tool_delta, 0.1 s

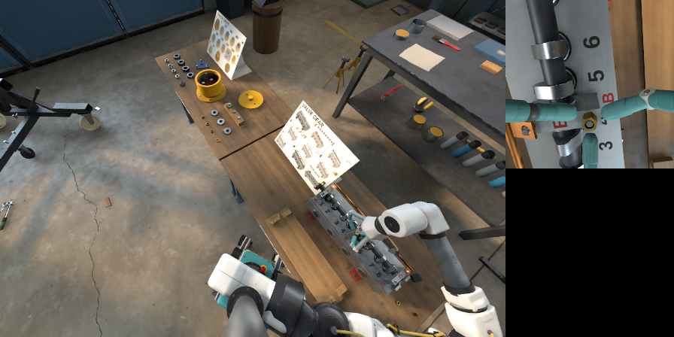R 418 840 108, -1 100 0, -99 -1 10, 26, tips 0 -20 167, 17 9 167, -16 10 168. Base. Camera 1007, -1 90 45, 100 1 0

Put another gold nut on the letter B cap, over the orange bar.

R501499492500500500499t500501501i500500500m500500500 B500500500
